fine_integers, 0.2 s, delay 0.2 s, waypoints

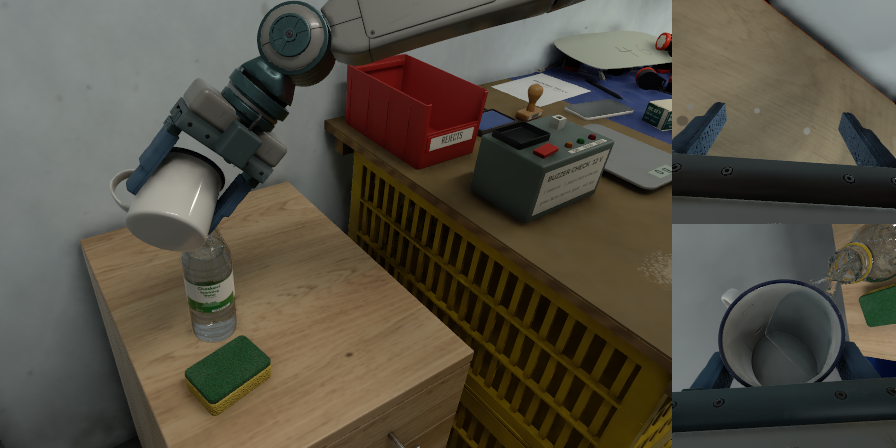R 531 -778 261, 68 -7 -73, -70 19 -68, 81. L 711 238 438, 45 0 -89, 44 -87 22, 110. Camera 658 -304 569, -47 -67 -58, -83 55 5
53087,-77819,26137,-15676,19621,-7022,8115,71132,23759,43800,28533,7481,6743,11000

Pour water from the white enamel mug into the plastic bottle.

52899,-77973,26315,-15264,19411,-6850,7106,71120,23726,43827,28516,7481,6752,11000
